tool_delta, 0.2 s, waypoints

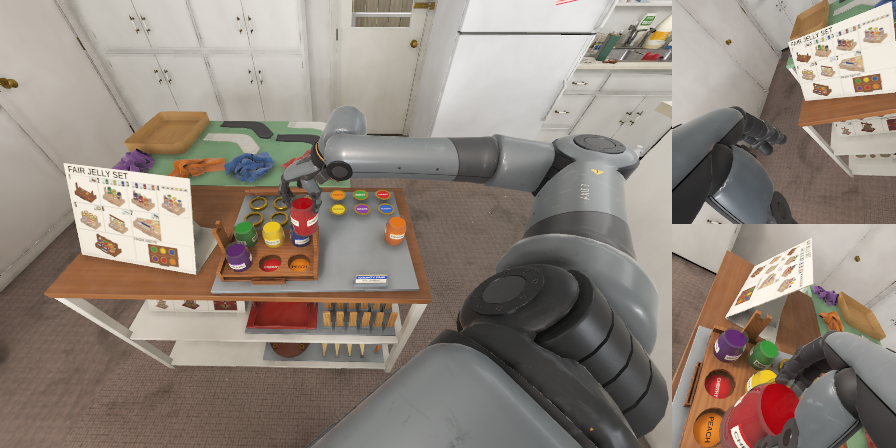R -82 412 466, 1 100 -1, -91 1 42, 52, tips 17 11 124, 27 80 125, 6 79 124, -14 42 57. L -554 247 -20, 0 100 0, 57 0 -82, 96, tips 17 13 122, 29 -106 123, 6 -107 125, -18 -107 121. Base. Head -35 46. Camera 692, 0 72 69, 100 0 0

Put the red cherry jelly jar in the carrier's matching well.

R526549513499499519485t502522497i499488499m500489497r500499501 L499500500500500500500 B500500500 E500500
